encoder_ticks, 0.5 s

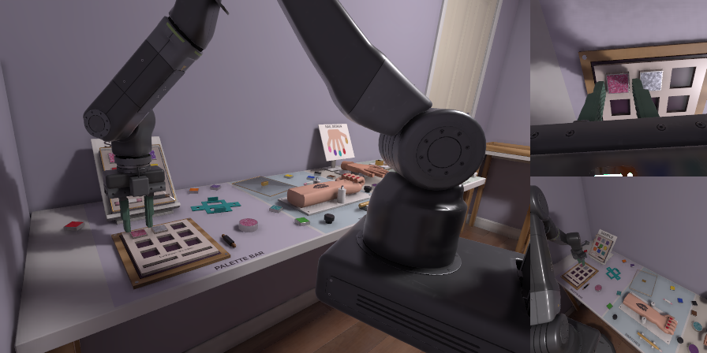R joints -31 53 82 0 44 47, 553 215 40, 0 0 -100, -29 -96 0, 34. Torso joints 476. Base. Camera 3 514 318, 56 -78 -27, -80 -59 5
1701,2650,2985,2047,2553,2585,34,476,0,0,2048

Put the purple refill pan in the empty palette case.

1819,2594,2995,2024,2569,2361,38,476,0,0,2048
